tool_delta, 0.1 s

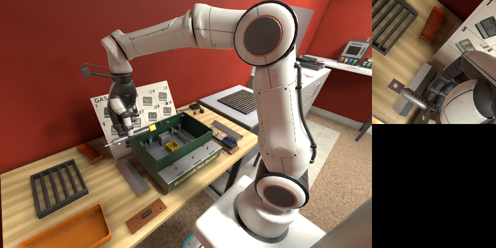R -187 399 493, 39 79 -48, -56 61 56, 13, tips 21 49 176, 33 83 178, 9 84 178, -14 61 79, -31 59 72. Base. Camera 1401, 4 57 82, 100 -7 0

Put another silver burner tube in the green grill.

R487497498500507523487t504533487i497483493m499484493r500500500l501500500 B500500500
